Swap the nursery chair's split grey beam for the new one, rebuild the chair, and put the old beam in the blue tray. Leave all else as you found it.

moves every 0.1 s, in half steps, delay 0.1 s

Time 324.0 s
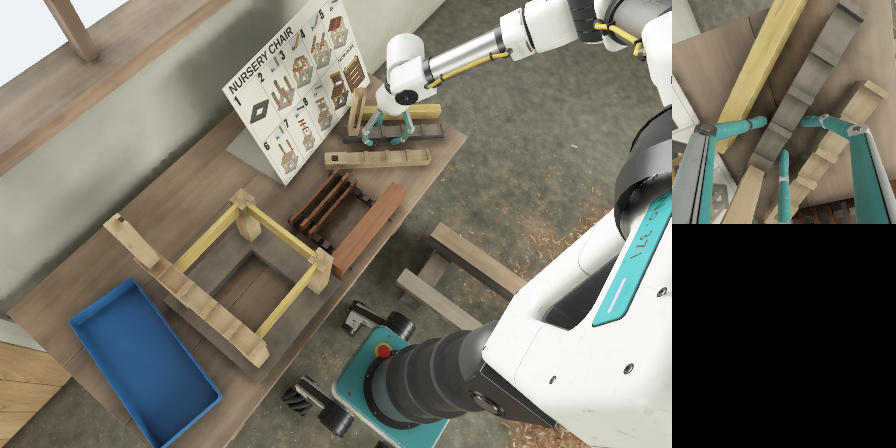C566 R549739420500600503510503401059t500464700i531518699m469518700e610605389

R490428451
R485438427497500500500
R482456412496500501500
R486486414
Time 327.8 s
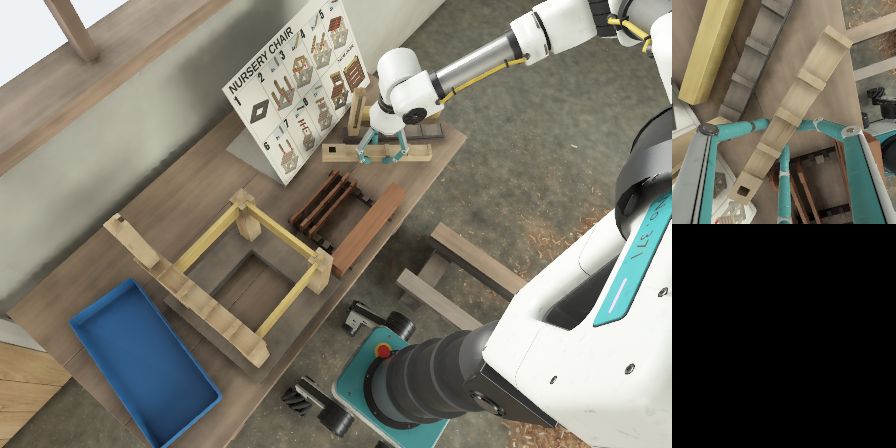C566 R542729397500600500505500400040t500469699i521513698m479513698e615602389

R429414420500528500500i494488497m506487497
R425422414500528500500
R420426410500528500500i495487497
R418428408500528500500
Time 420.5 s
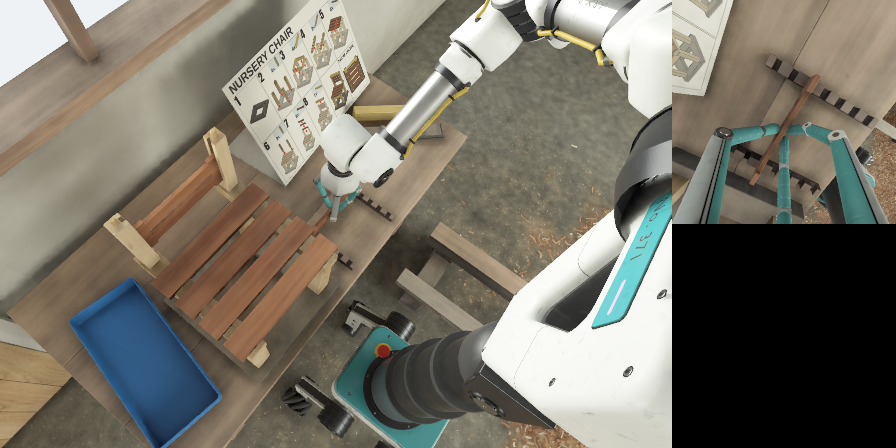C566 R517737362500600500579500439011t500486700i507505700m489506699e582606390

Rt500501500i499498499m501500500
Rt500506498i494496497m506497498
Rt500510497i490493495m511494496
Rt500512496i487491494m513493495
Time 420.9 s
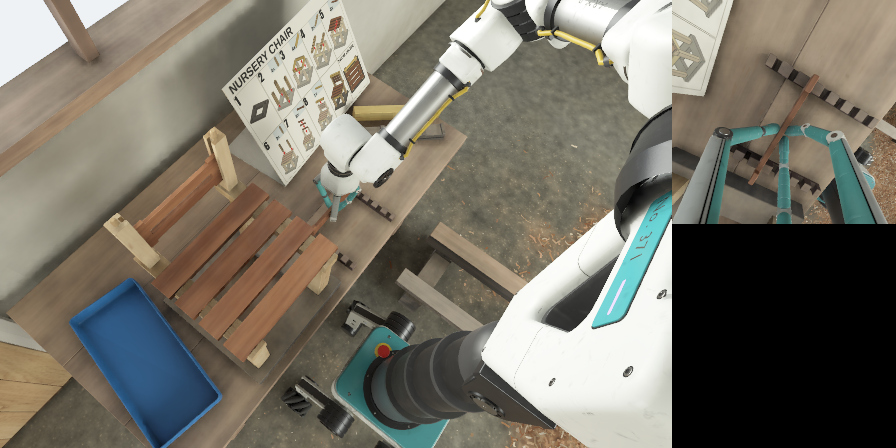C566 R517737362500600500579500439006t500487699i504504699m492505698e582606390

Rm510494496
Rm510494496
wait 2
R503480498t500516494i482487491m516490493
R505460497t500519493i479486489m519488491
R504432499
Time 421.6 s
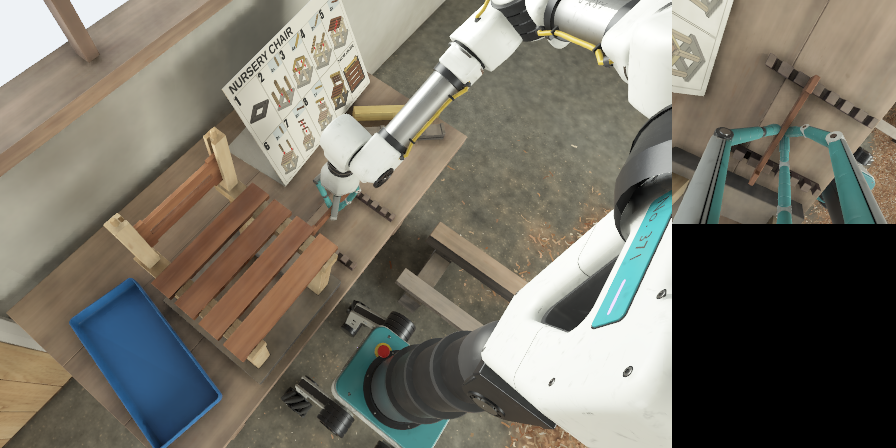C566 R517735362500600500579500439003t500488699i503504699m495504697e583605390

R499412498i479485488
R492390503
R487376506e521434529
R481366508500500500500e518428529
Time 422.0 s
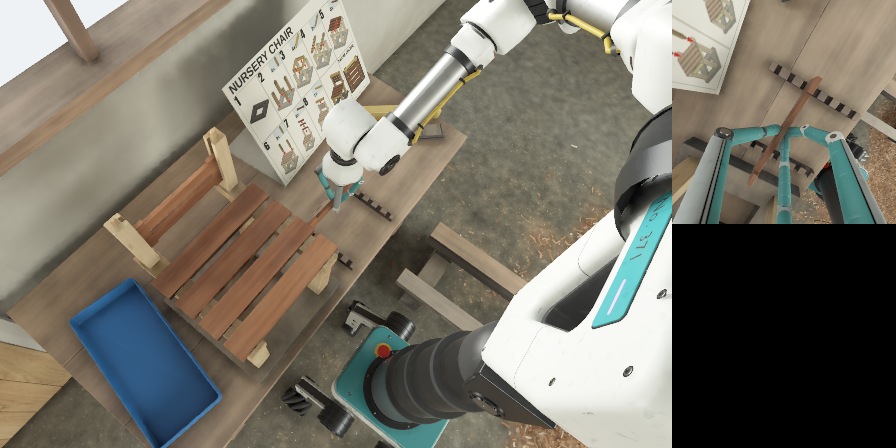C566 R517723363500600501579501439002t500489699i503504699m495504697e586599393

R476364507e511428526
R469364505
R463366504500500500500
R459368497
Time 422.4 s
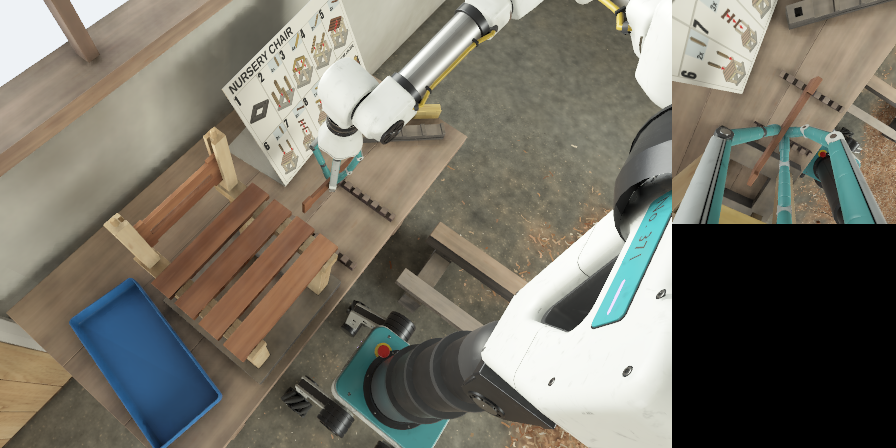C566 R512699365499600501579501439002t500489699i502504699m495504697e588585398

R457368491
R452372480
R449374470
R444378459e449448504
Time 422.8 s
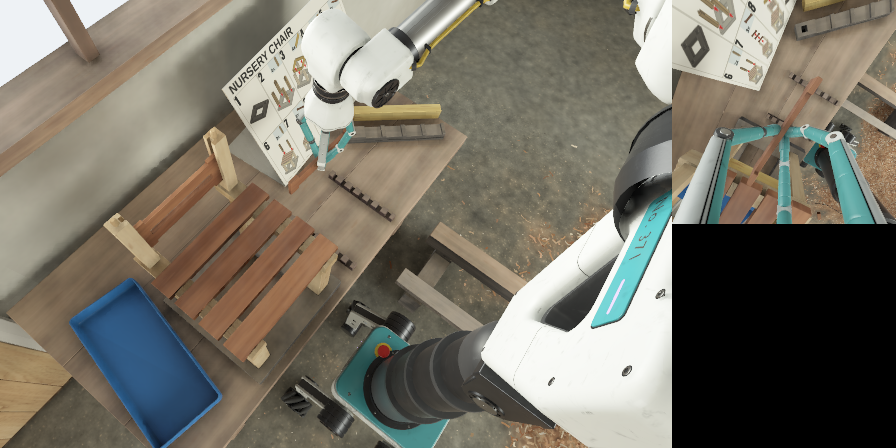C566 R505677363499600501579502439002t500489699i502504699m495504697e584577400

R439384452e440446501
R432390445500500500500
R427396441
R419404437
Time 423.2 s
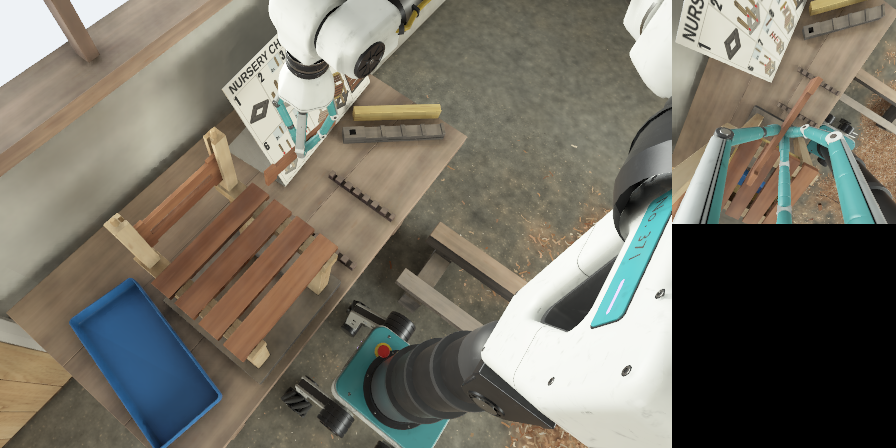C566 R496661357499600501579502439002t500489699i502504699m495504697e575570400

R414410436
R406418436
R402424437501500502500
R398430438
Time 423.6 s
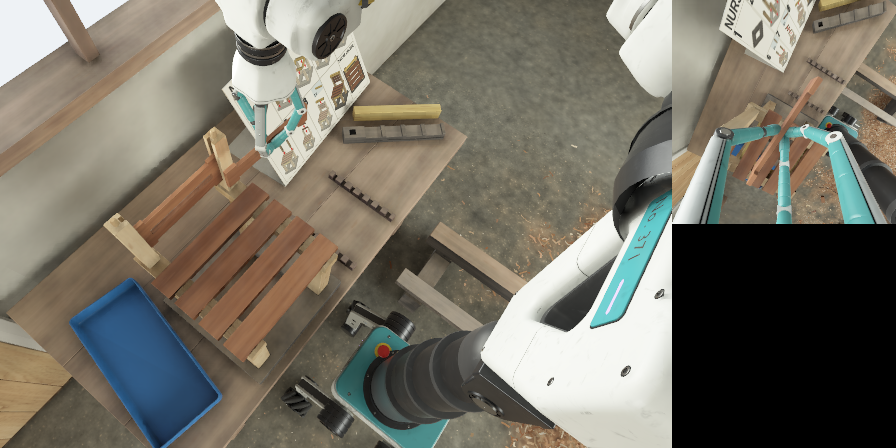C566 R480644346499600501579501439002t500489699i502504699m495504697e555563394

R395438437e398466449
R389446439
R387458440
R399478446501500502500
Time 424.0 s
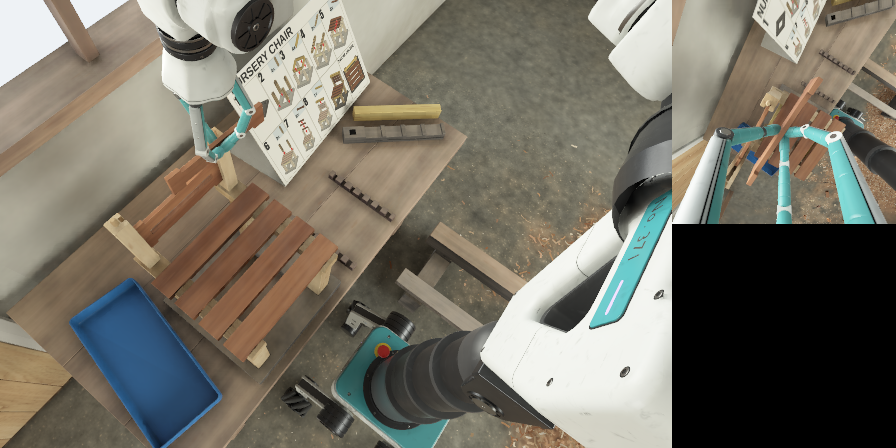C566 R464635337498600501579502439002t500489699i502504699m495504697e541558388

R417500455
R447518469
R471528483
R488522494
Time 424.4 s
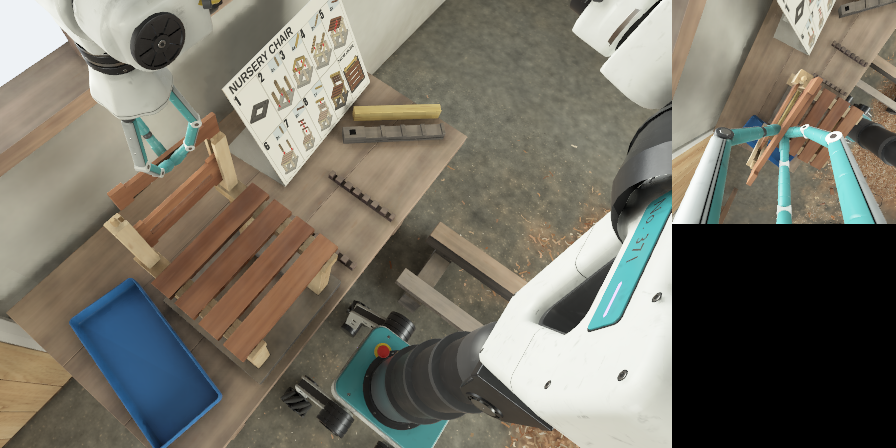C566 R449635330498600501579502439002t500489699i502504699m495504697e528559377

hold
hold
hold
hold
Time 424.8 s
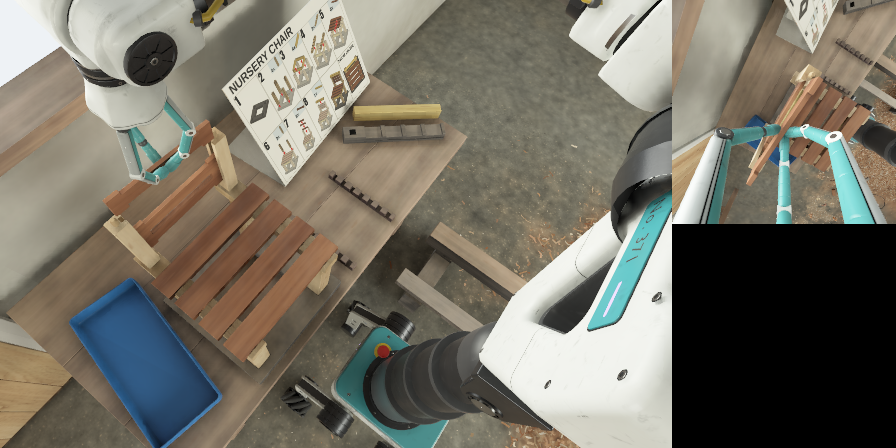C566 R448637330498600502579503439002t500489699i502504699m495504697e527560377

R500500497501498502500
R500506497501494502500
R499510496503492500500
R498512497503492500500
R498512497
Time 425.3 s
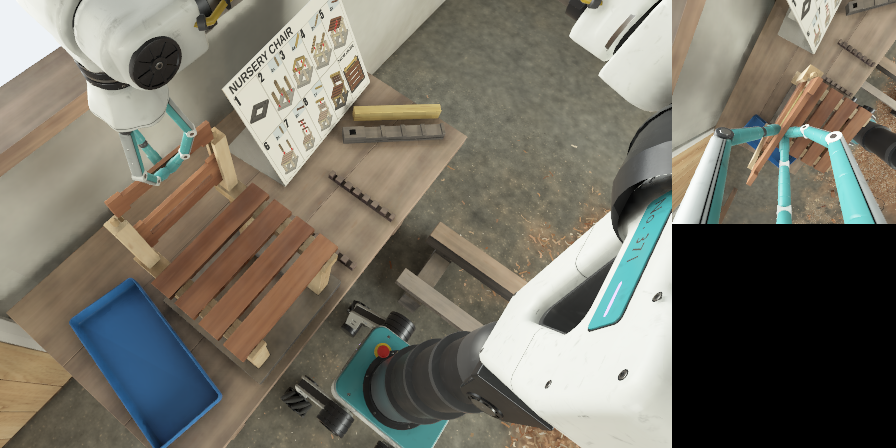C566 R448638330497600502581503441002t500489699i502504699m495504697e527561377

R499512496
R500512497
R500510497
R500510497
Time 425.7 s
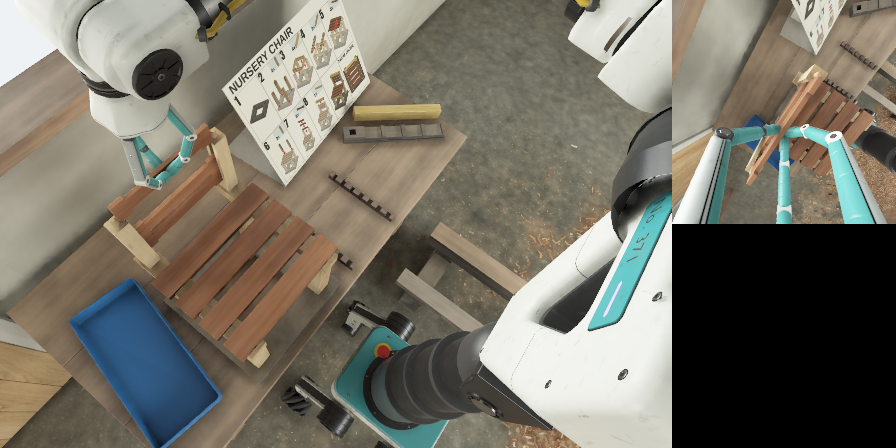C566 R448640329497600503582504443002t500489699i502504699m495504697e527562377

R500508497
R500506497
hold
hold
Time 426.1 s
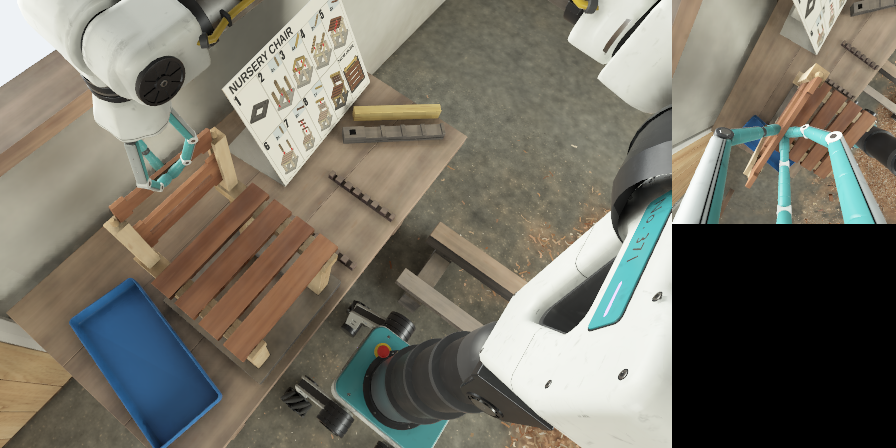C566 R447642330497600503582504443002t500489699i502504699m495504697e527563377

hold
R502486496
R502472496
R500462497e501472502
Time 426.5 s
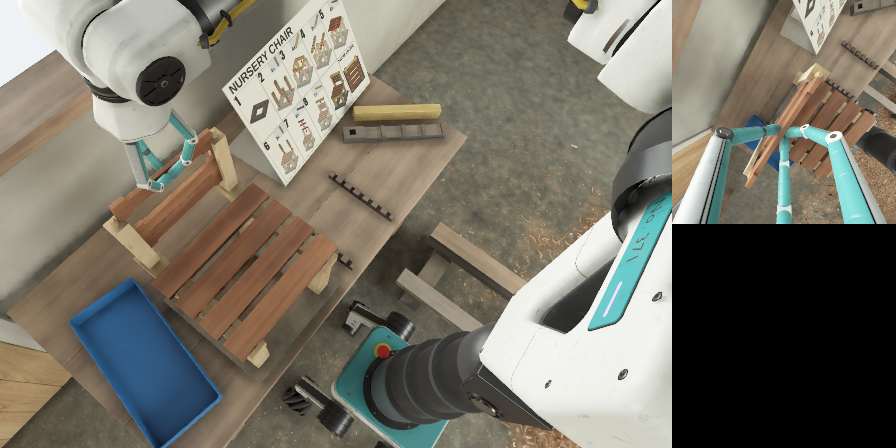C566 R448641329497600503582504443002t500489699i502504699m495504697e527562377

R500460497e501472502
R500472497e500482500
R500484497
R500492497
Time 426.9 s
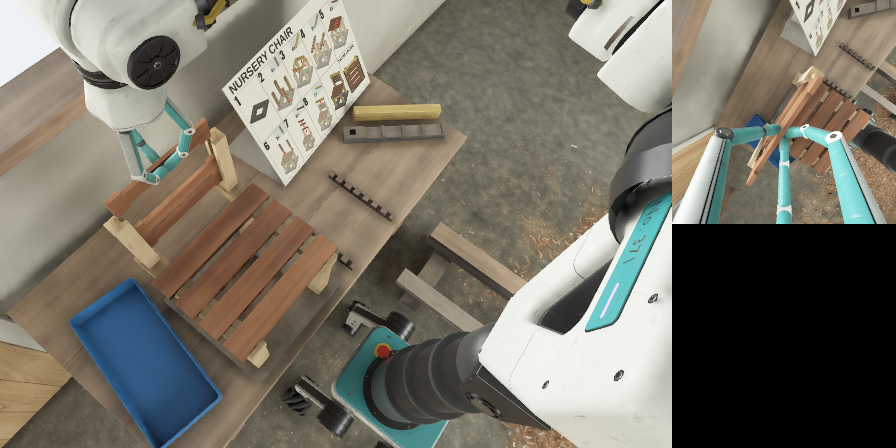C566 R448636329497600503582504443002t500489699i502504699m495504697e527559377

hold
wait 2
R500502497502500499500
R500508497
R500512497503500498500
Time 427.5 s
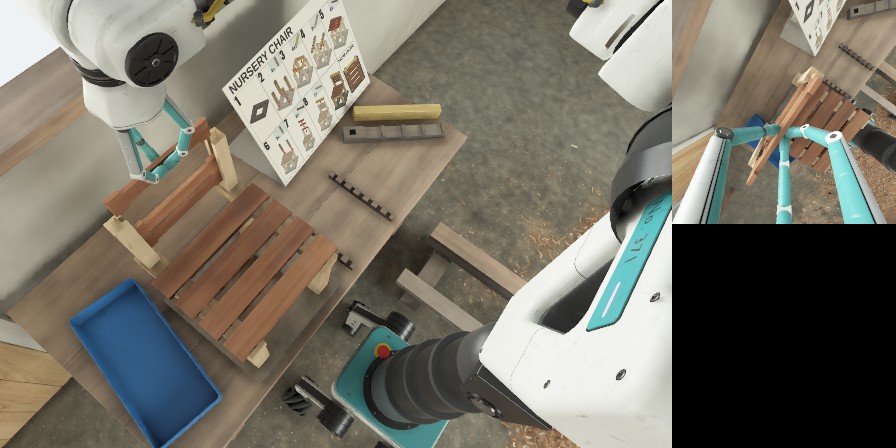C566 R448637330497600503582504443002t500489699i502504699m495504697e527559377

R500514497
R500512497
R500512497502500499500
R499512496
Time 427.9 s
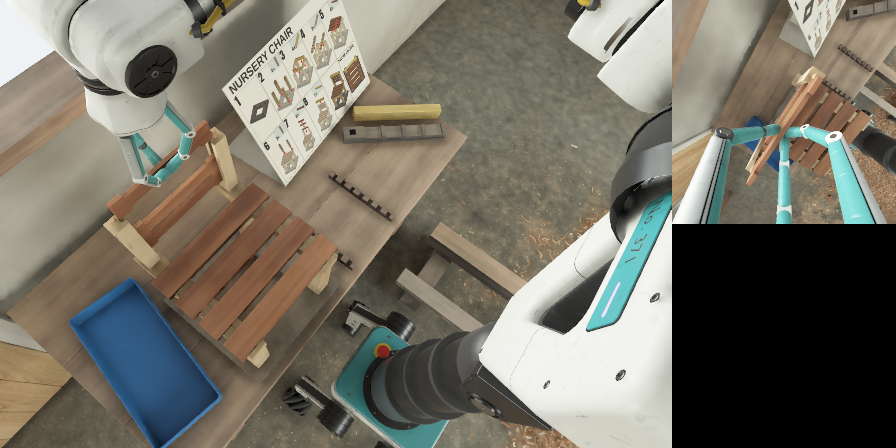C566 R448639330498600504582504443002t500489699i502504699m495504697e526560376

R499512496
R499512496
R500512497
hold
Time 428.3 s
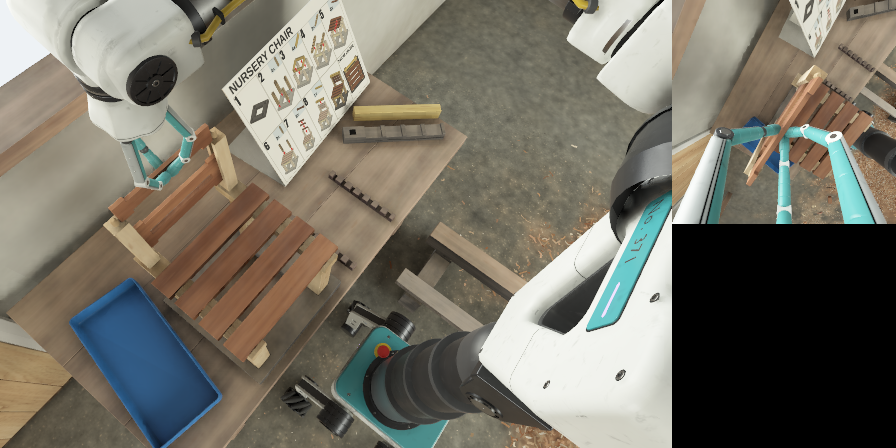C566 R448641330499600504582504443002t500489699i502504699m495504697e526561376

R500504497
hold
hold
hold
R500514497502500499500
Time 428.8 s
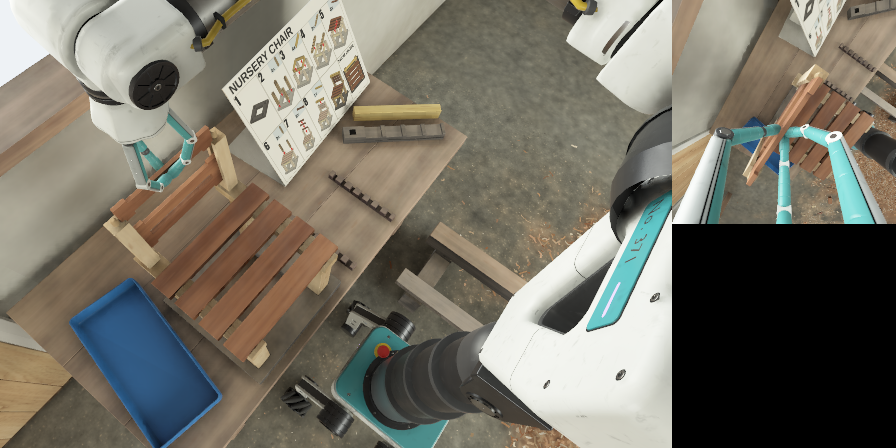C566 R447642330499600504582504443002t500489699i502504699m495504697e526562376

R499530496504500495500
R499538496
R499532496505498497500
R500524497
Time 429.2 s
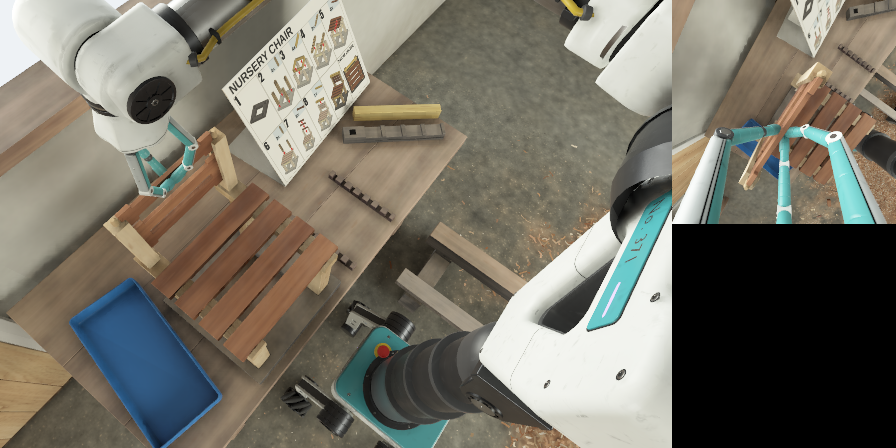C566 R447647330501600506582503443002t500489699i502504699m495504697e524564374

R502518496
hold
R500504497
hold
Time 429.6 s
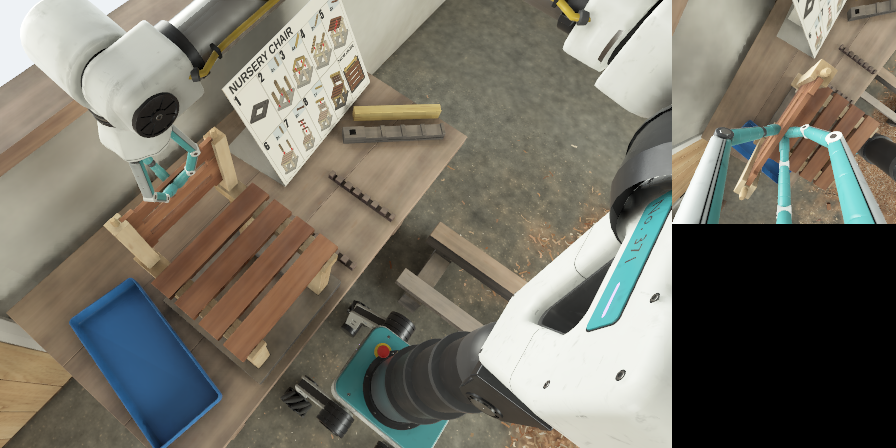C566 R448650330501600507583503444002t500489699i502504699m495504697e524565374

hold
Rt500514495i484489492m514491494
Rt500505498i494496497m505497498
Rt500499500i501500500m499500500
Rt500499500i501500500m499500500
Rt500499500i502501500m499501500
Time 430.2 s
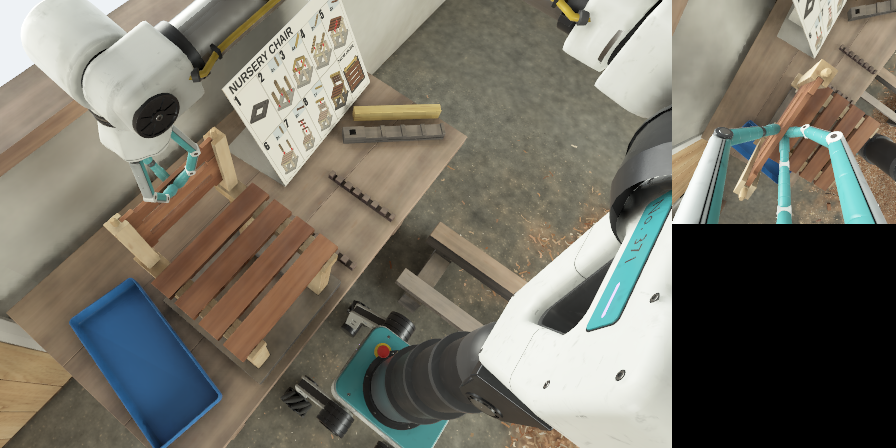C566 R448650330501600507583503444005t500487699i503505699m494505698e524566374

Rt500498500i502501500m498501500
Rt500495500i507503500m495503500
Rt500494500i510504500m494503501
Rt500497500m494502501
